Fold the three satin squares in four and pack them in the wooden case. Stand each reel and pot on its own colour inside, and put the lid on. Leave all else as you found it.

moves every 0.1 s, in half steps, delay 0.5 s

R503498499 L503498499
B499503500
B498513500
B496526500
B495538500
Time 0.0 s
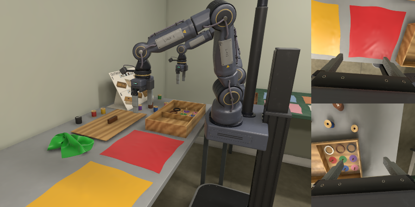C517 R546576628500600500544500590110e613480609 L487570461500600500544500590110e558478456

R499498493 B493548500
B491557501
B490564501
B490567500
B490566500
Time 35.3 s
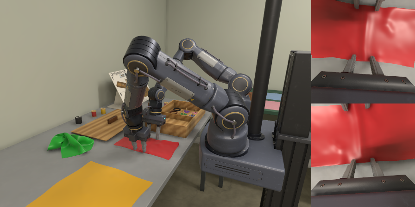C517 R497625501492599485411500545040e544513548 L482625470511597523590500457038e490511405

L503504499500500500493
R503502497498500499493
L503504497500500500493
R503504497500500500493
L503504499498500499496
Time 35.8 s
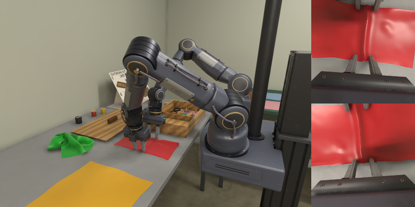C517 R497625501493599485411500545034e544513548 L482625471512596524590500457025e490511404

R505504498500498500495
L503504499500500500497
R502504501498500499497
hold
R502504501500500500497
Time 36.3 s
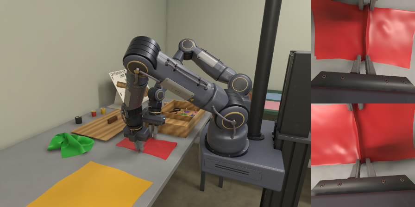C517 R496625501492599485411500545014e544513548 L482625471511596524590500457012e490511404

L503504499498500499497
hold
R503504499500500500504
L503502499500500500504
hold
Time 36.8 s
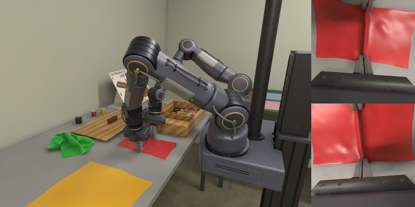C517 R497625501493598484410501544003e544514548 L482625471511596524590500457003e490511404

L503504499
R502502501
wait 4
R502490501 L503492499
R502476501 L503478499
R503454499 L502458501
R503442499 L502444501
R503438499 L502438501
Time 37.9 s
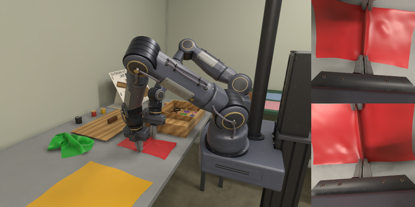C517 R497625501493599484410500544002e544513548 L482625471512597523590500456003e490511405

R503436499 L502436501500502500500
R504436500 L502436501
R504436500 L500436500499500502500
R506436501 L504436502
R508434501 L508434501497500501500
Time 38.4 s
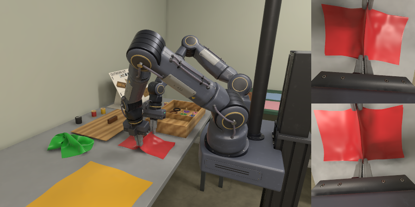C517 R497616501493599485410500544002e547509548 L482616471512597523590500457003e494507403

R510432502 L510434502496500500500
R513434506 L513434506495500502500
R514438508 L515438507
R516442509 L516440507497500501500
R516448507 L517446510497500501500
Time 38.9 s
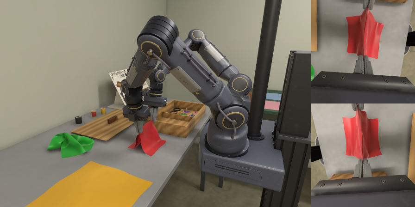C517 R498599501493599485410500544002e555501549 L482600471511597523590500456003e502499399

R519454511 L520452514497500501500
R525456518 L524458520497500501500
R532458526 L532458526497500501500
R540460533 L540460533
R544462540500500500500 L544462540
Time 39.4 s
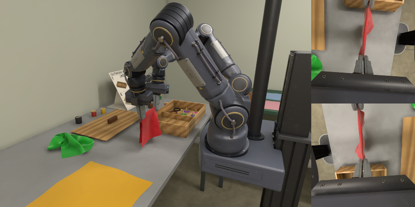C517 R500583503493599484410500544002e565494549 L485583472510598519590500456003e510491398

R546466543 L546468543497502501500
R548474544 L548472544
R550480545e565484503 L550480545497500501500
R548486544e559486500 L548486544
R545494540e555488494 L545494540
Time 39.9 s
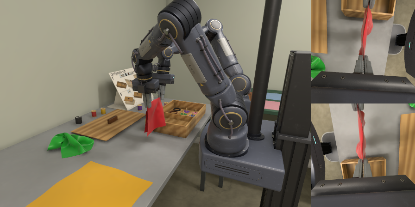C517 R508573509493599485410500544002e576488550 L493573479509598518590500456003e515487400

R544498538e551488488 L544498538
R547500537 L547500537
R545498536 L546498539
R546500539 L546500539
R548500539 L546500539e490506537
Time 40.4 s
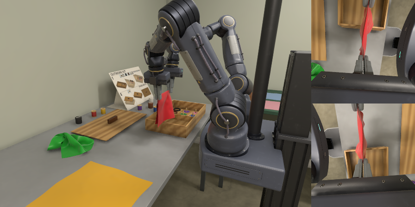C517 R520567520492598484410500544002e593483551 L505567490508598515590500456003e516485407

R550500540 L548500539e491506540
R548502539 L549502538e494504541
R550504540 L550504540e499504546
R550504540 L548504539e501504547
R550504540 L550504540e502506549
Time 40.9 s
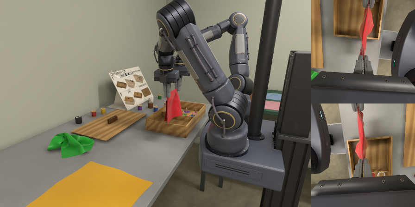C517 R531567531492598484410500544002e606480546 L516568500508598515590500456003e514485416

R549506538 L549506538
R542506532 L542506532
R531504523 L531504523
R517502512 L517502510
L506500501
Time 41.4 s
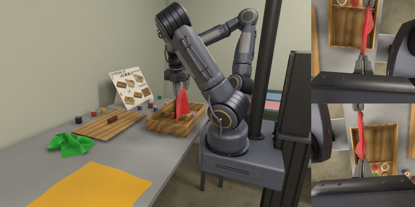C517 R543568541492598484410500544002e616477537 L528568511508598515590500456003e513486427

hold
hold
hold
hold
hold
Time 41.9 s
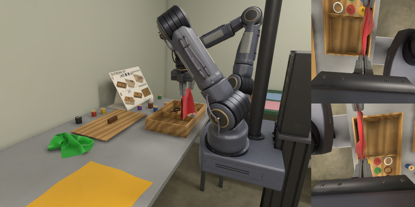C517 R551570548493598484410500544002e620475531 L536570518508598515590500456003e514487436

hold
hold
hold
hold
hold
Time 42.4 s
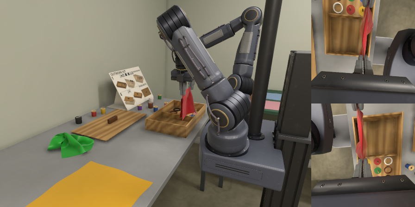C517 R551570548493599484410500544002e620475531 L536570518508598516590500456003e514487436

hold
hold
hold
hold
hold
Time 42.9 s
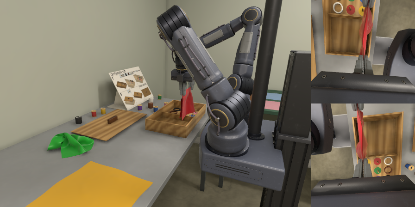C517 R551570548493598484410500544002e620475531 L536570518508598516590500456003e514487436

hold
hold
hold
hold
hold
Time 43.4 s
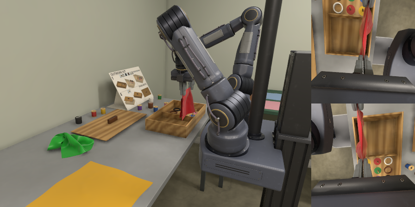C517 R551570548493598484410500544002e620475531 L536570518508598516590500456003e514487436

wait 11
R491502500 L493502501
R483506503 L482508505
R475514506501500503500 L474516508
R473520505 L474522508
R483526503 L483526503
R493530501 L494530499501500503500
R503536497 L502536496
R507540494 L506540496
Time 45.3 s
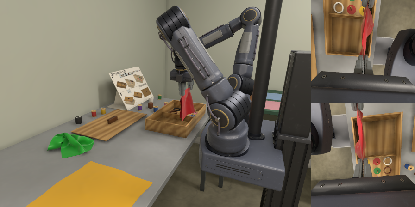C517 R549570549493599484410500544002e618476533 L534571518508598516590500456003e514488436

R510540493 L510538493
R512536492 L515536491
R515534491 L516536490
R515530491 L513532491
R501524498 L501524498
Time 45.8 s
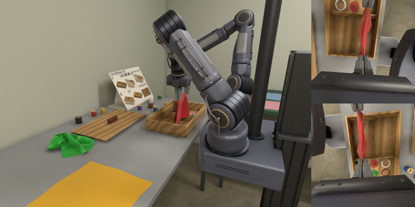C517 R546578550492598485410499544002e614478541 L531578519507598516590501456003e511491439

R488520503 L488520503
R473516512 L473516512
R467512516 L465512515
R461512518 L461512518
R459512517 L459514517
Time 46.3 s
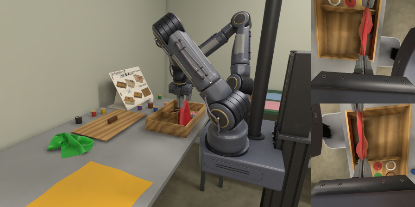C517 R548588548492598485410499544002e612479545 L534588518507598516590501456003e511492443

R464514517 L464516517
R469518515 L467518514
R473520512 L472520514e482526511
R473522512 L473522512
R474526510 L475524511
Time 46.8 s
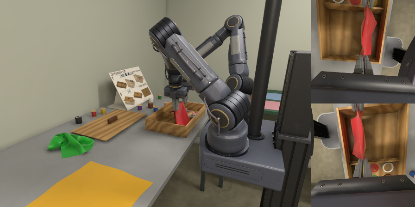C517 R542592552492598485410499544002e606484553 L527592521507598516590500456003e508496445

R475528511 L475526511
R475526511 L478528510
R476526509 L476528509
R478528510 L477530507
R481530509e473530525 L476530509
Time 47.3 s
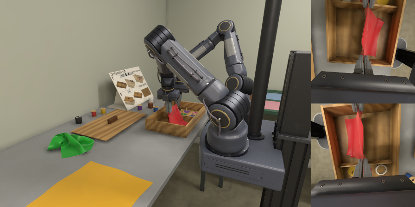C517 R533597556492598485410499544002e598489560 L518598526507598516590500456003e503502448

R479530508 L481530509
R481530507 L481530509
R481530507 L481532507
R481532507 L481532507
R481532507 L484532506
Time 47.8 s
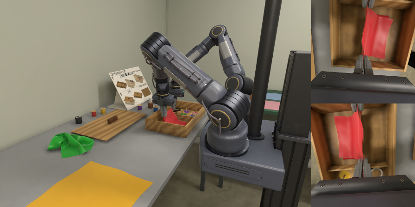C517 R527605559492598485410499544002e590495566 L512605529507598516590500456003e500508452

R484532506 L484532506
R487526505 L488526503
R492518503 L490518502
R497508501 L496510500
hold
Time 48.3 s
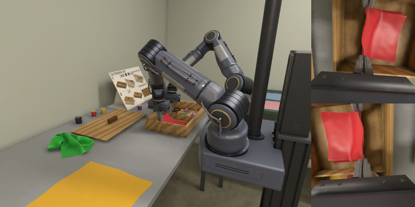C517 R521614562492598485410499544002e584502571 L507614531507599516590500456003e498515456

hold
hold
hold
hold
hold
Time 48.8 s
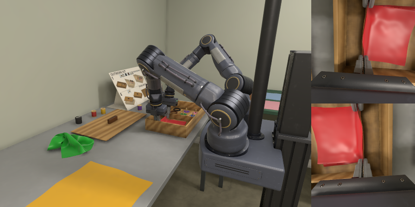C517 R518620563492598485410499544002e579507573 L503620533507598516590500456003e496519458

R501500498500500500516 L501498498500500500515
R498500499
R495500502499498497500 L497498501499500497500
R490498502 L492498503
R484498506 L484498506
R481496507 L481496507
R482494505 L481494507
R488490503 L488490503
R496476500 L496476500
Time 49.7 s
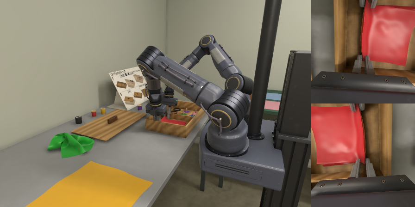C517 R518620564493598484410500544018e579508573 L503620533508598515590499456016e496520458

R501460498 L501460498
R502448496 L503448497
R502444495 L504444495
R506442492 L505444494e504476482
R508442488 L508442488e505474480
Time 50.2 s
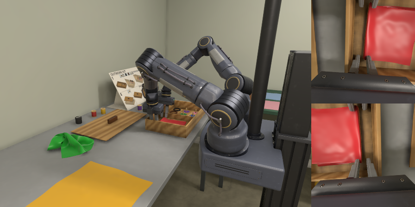C517 R514619566493598484410501544018e577510573 L499619535508599515590499456018e495522458

R511440485 L510440483e506470476
R513438482 L513438482e510466474
R513448482 L512448483e510472478
R509460484 L511460485e507480484
R504480491 L506480492
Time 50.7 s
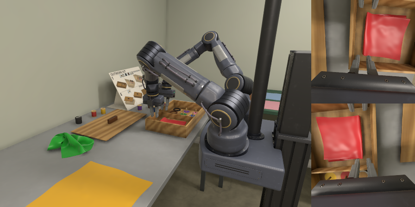C517 R514606565493598484410500544018e582503570 L500606535508598515590499456018e497515455

L502492496
R501498498
hold
hold
hold
